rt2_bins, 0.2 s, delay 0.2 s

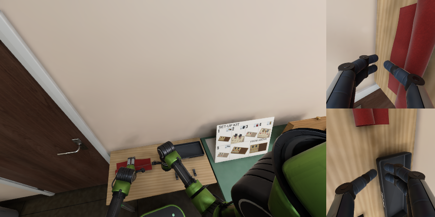R 412 -127 926, 39 -6 -92, 91 -13 40, 14, tips 0 -16 145, 12 15 146, -12 15 146. L 474 79 928, 80 -12 -59, -58 9 -81, 11, tips 0 15 146, 12 -13 147, -12 -13 146. Base. Camera 108 -23 1828, 63 -19 -75, -29 -96 0

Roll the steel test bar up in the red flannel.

0 128 128 128 128 128 128 228 128 128 128 128 128 128 128 128 128 120 129 118 128 128 129 232 128 128 128 128 128 128 128 128 128 128 128 128
